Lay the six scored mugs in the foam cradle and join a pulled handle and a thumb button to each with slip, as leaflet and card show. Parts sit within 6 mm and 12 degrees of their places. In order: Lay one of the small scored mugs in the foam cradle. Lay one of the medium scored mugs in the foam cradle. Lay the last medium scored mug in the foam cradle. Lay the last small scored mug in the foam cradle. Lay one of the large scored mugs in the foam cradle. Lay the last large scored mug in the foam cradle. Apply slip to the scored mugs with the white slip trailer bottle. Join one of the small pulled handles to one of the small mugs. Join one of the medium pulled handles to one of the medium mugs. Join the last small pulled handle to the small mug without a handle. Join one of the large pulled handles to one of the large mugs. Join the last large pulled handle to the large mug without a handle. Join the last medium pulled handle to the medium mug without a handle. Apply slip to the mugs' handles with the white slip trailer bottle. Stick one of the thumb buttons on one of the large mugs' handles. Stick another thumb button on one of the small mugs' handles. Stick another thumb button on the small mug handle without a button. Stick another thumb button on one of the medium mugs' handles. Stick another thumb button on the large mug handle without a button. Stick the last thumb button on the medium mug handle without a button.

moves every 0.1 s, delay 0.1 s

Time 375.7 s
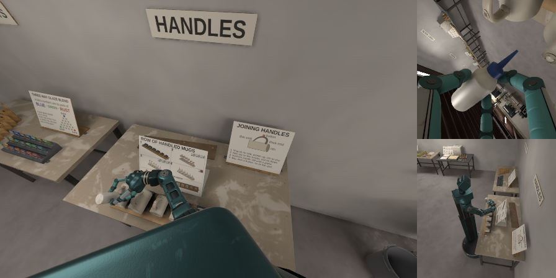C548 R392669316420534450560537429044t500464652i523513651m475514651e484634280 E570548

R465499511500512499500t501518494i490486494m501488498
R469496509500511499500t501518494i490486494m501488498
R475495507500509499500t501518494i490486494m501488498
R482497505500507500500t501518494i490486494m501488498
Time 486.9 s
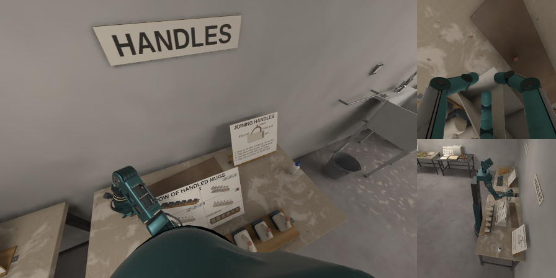C548 R418683312512599509564486576030t500476652i520512652m480512652e468641272 E478548

R505526533497476503500
R509525530497476503500
R511522527497476502500
R512518521496477502500
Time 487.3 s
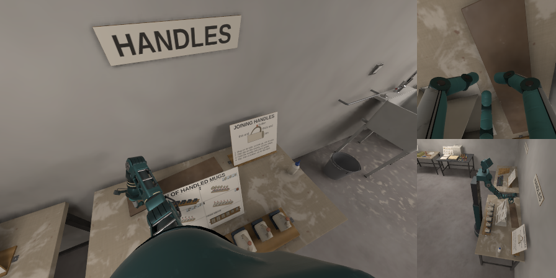C548 R420694327506600506533492594030t500476652i520512652m480512652e462632286 E478548

R513514516496480502500
R513513510497483502500
R512513506499486503500
R509513504502490504500
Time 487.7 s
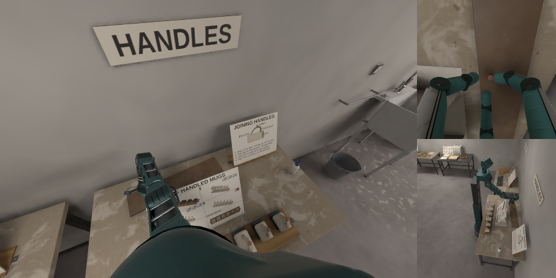C548 R426701333501600502504498600030t500476652i520512652m480512652e460624296 E478548

R506512503505495504500
R503508501504498503500
hold
hold
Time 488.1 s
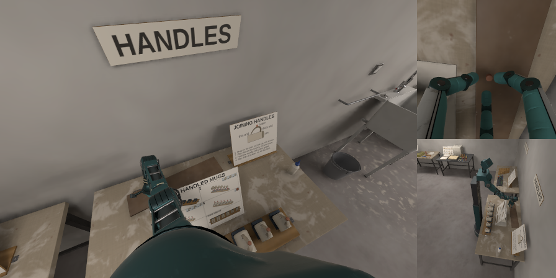C548 R428705334496600506497494600030t500476652i520512652m480512652e463627295 E478548

hold
R503504505501500500500t500501500i499499500m501500500
R505508510502500501500t500504499i494497498m505497498
R505511509t500501500i499500500m501500500
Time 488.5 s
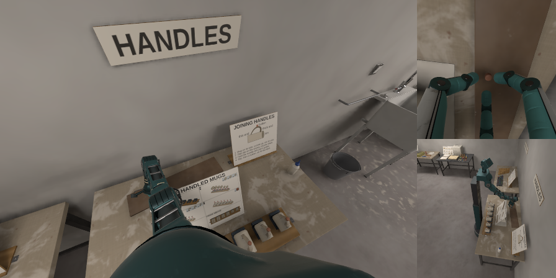C548 R429706335496600507497493600029t500477652i520511652m480511652e463626295 E478548

R504513506501500501500t500503499i496497498m504498499
R501514503502500501500t500500501i502501501m499501502
R500513501t500501500i498499500m501499500
R500510500501500501500t500499501i502501501m498501501
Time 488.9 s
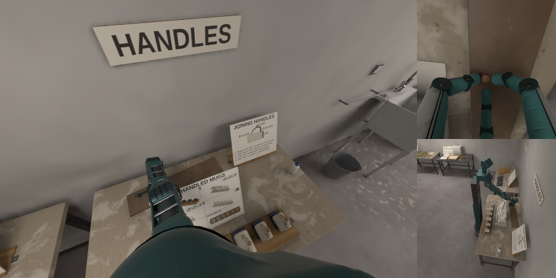C548 R430712337494599509498491600024t500479652i517510651m482510652e462622299 E478548

R500507499501500501500
R500505499i502501501
R500503500
hold
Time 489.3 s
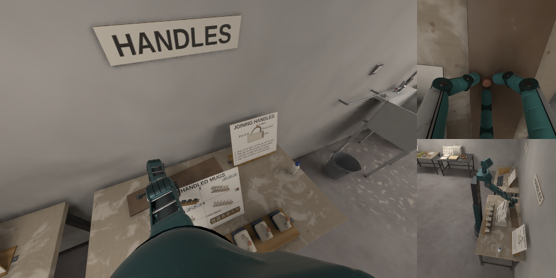C548 R430715337493599510498490599026t500478653i518511652m481511652e461620301 E478548

hold
hold
Rt500505500i495497500m504498500
hold
Rt500505500i495497500m504498500
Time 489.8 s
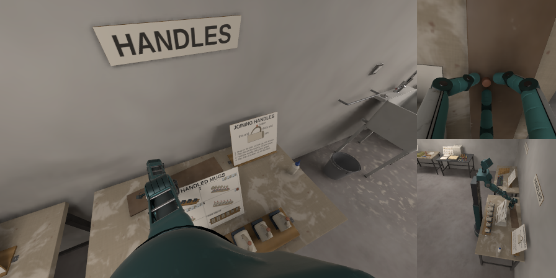C548 R430715338493599510498490599025t500479653i518510653m482511652e460618303 E478548

Rt500505500i495497500m504498500
Rt500505500i495497500m504498500
Rt500505500i495497500m504498500
Rt500501500i498499499m501499500
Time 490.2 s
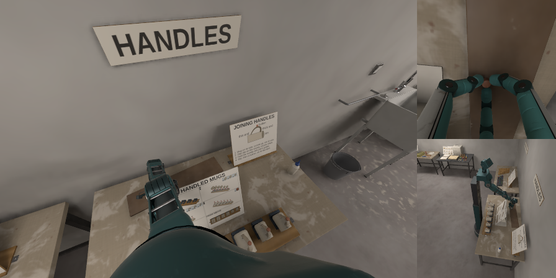C548 R430715338493599510498490599013t500486653i512507653m486508653e460618303 E478548

Rt500504498i494496496m505497497
R500501500t500507496i490494494m509495495
hold
Ri491495495
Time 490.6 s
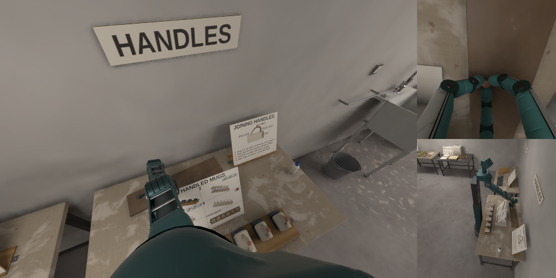C548 R430715338493599510498490599010t500487652i511507653m487507652e460618303 E478548

Rt500506497
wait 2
R499496501
R499490502499501500500
R500483503499503500500
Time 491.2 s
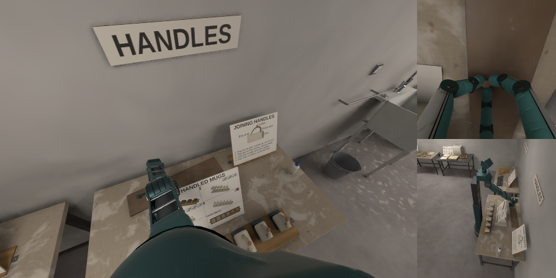C548 R429714338493599510498490599010t500487652i511506653m487507652e461619302 E478548

R503476507499507500500
R508470514500516500500
R512467520500525501500
R515468521499529502500
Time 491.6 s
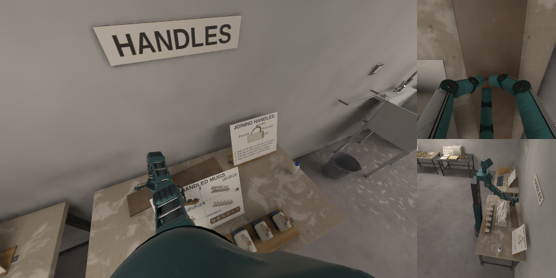C548 R432702342495599510516490598010t500487652i511506653m487507652e466625298 E478548

R517470520498530502500
R517471519497530503500
R519471516497529503500
R521469513497529503500
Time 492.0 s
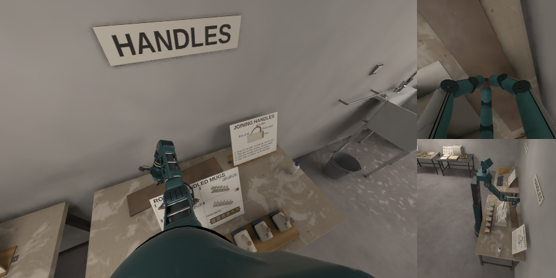C548 R439689351496600509557495582010t500487652i511506653m487507652e473628298 E478548

R522468510497529504500
R524466506497528505500
R526464502498528505500
R529462495500529505500
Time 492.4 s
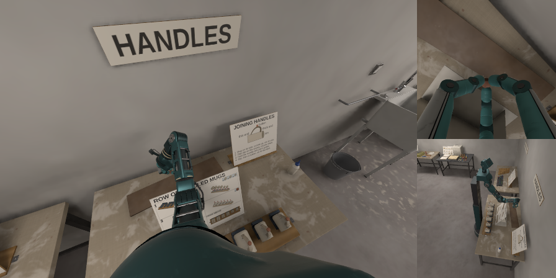C548 R449674354493599507587503550010t500487652i511506653m487507652e482631297 E478548

R531461487502529505500
R532462479504527505500
R534464472506526505500
R537469466505527506500
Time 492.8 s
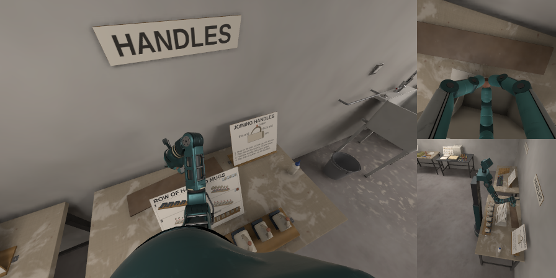C548 R463657348489598516599509510010t500487652i511506653m487507652e490638288 E478548

R540474462503528507500
R542482461500527507500
R543490462497527508500
R542499466493528508500
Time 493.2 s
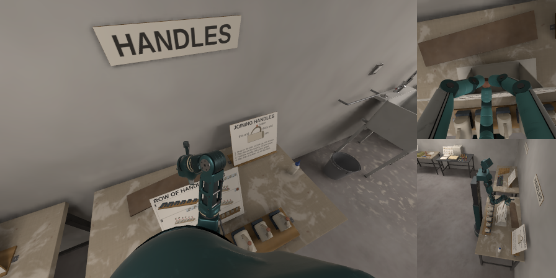C548 R480647331486596524593521470010t500487652i511506653m487507652e497645273 E478548

R541506469491527508500
R539512471490527507500
R538517471489527505500
R536521470489527503500
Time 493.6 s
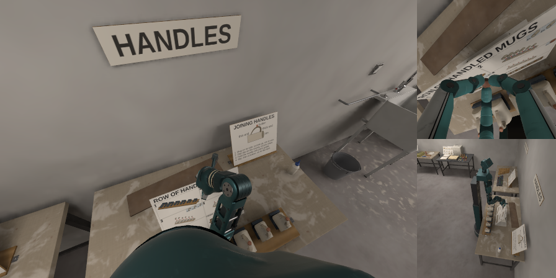C548 R497649317483597518570525433010t500487652i511506653m487507652e500648259 E478548

R533525469488527501500
R530528466487527499500
R527530462487526498500
R524531458487526497500
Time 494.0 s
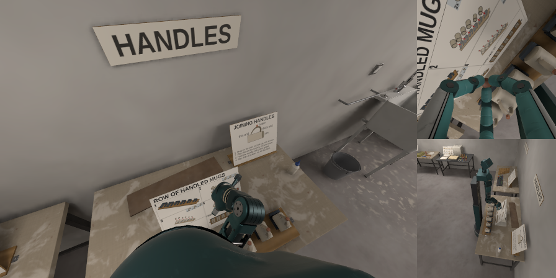C548 R511660303486599507536512407010t500487652i511506653m487507652e495650247 E478548

R519531455486525496500
R513530456487521494500
R508527459489517493500
R504523464492513492500
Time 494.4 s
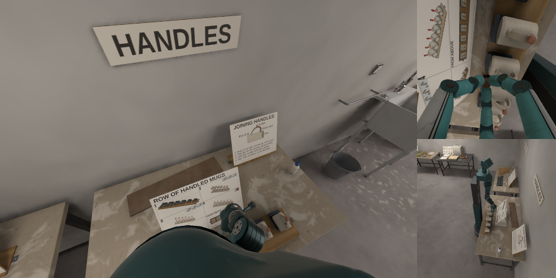C548 R518673284491599494502494400010t500487652i511506653m487507652e482648235 E478548

R501520470495509492500
R500515478497505493500
R500510487499503494500
R500505494
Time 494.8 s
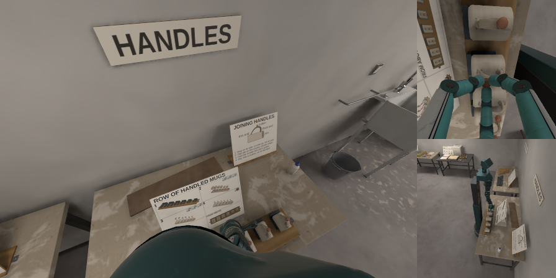C548 R519680272499599489489488401010t500487652i511506653m487507652e468643227 E478548

R500502498499500498500
hold
hold
R497501493500499502500
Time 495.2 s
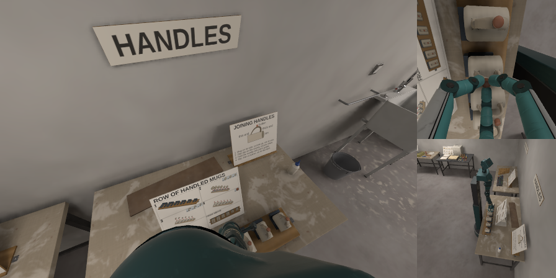C548 R519681271502599488488488401010t500487652i511506653m487507652e465642224 E478548

R495503487
R494507487501500498500
R494509489501501494500i492496496m508494495
R496508493501501494500
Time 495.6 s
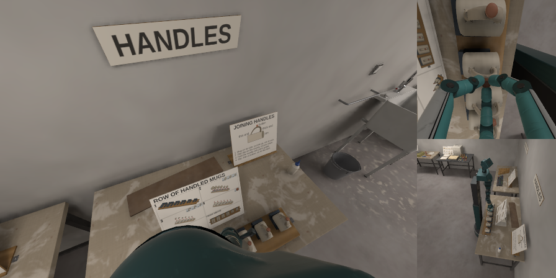C548 R517683266503599489488489401010t500487652i511506653m487507652e458639225 E478548

R499507497
R500506499
R501504501
hold
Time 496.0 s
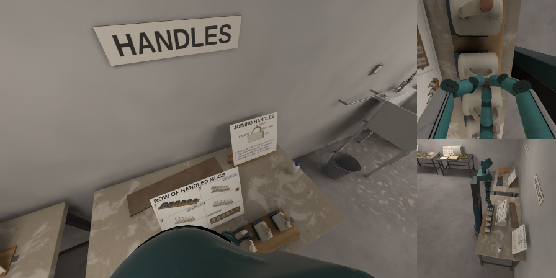C548 R516686265506599489487490401010t500487652i511506653m488507652e453636223 E478548

hold
hold
Rt500503499i496498498m504497498
Rt500501500i499500500m500500501
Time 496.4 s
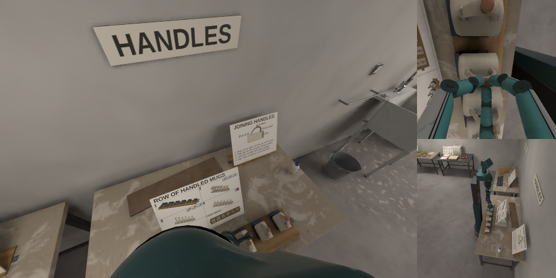C548 R516686265507599489487490401012t500486653i512507653m487508653e453636223 E478548

Rt500499500i501500500m499500500
Rt500498500i501501500m499501500
Rt500498499i502501499m498501499
Rt500497500i502501500m498501500
Rt500492500i508505500m492504500
Rt500492500m494503500
hold
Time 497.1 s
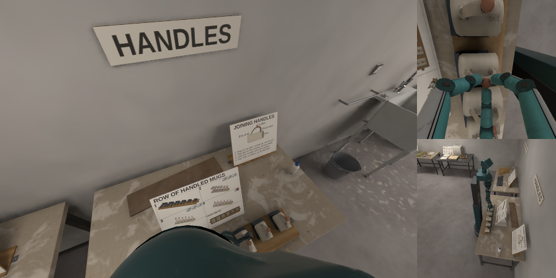C548 R516686265506599489487490401023t500480653i517510653m482510652e453636223 E478548

hold
hold
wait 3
R499500499
R499499499
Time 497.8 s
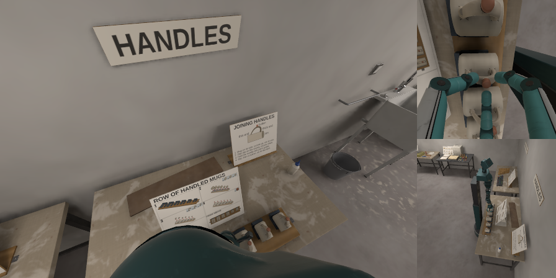C548 R516686265506599489487490401031t500476652i521512653m479512652e453636223 E478548

R499495500500500503500
R500490500501499506500
R502486501501498510500
R504483503500497515500
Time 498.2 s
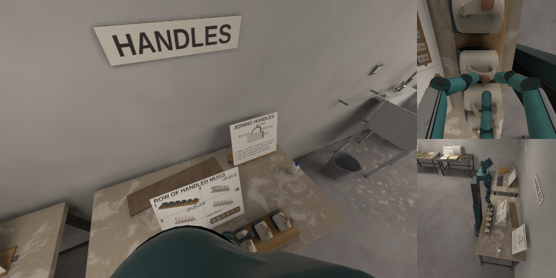C548 R516683265500600490489491401031t500476652i521512653m479512652e454637227 E478548

R506482506498497515500
R508484509495498510500
R506489508495499505500
R502495504
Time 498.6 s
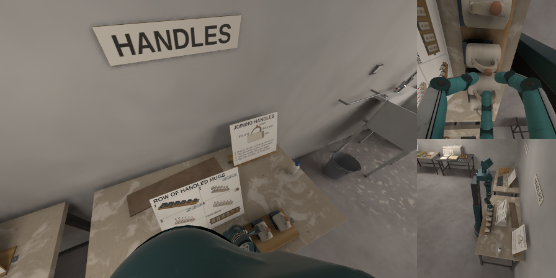C548 R518676268484598486494485401031t500476652i521512653m479512652e469645235 E478548

hold
R499500500
hold
R501499500501502502500t500494500i505503499m495503500
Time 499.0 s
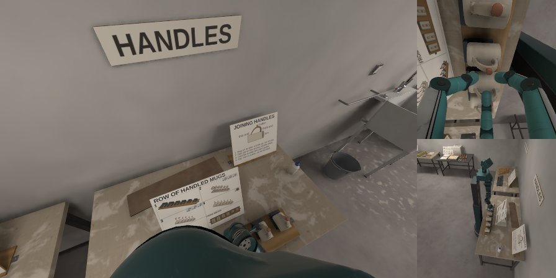C548 R518676269483597485494484401031t500476652i521512653m479512652e474647236 E478548

R500498499503507503500t500488500i510506499m490506500
R500496499506512505500t500484500i514508500m486508500
R501493500509515507500t500486500i513507500m487507500
R506488507511514506500
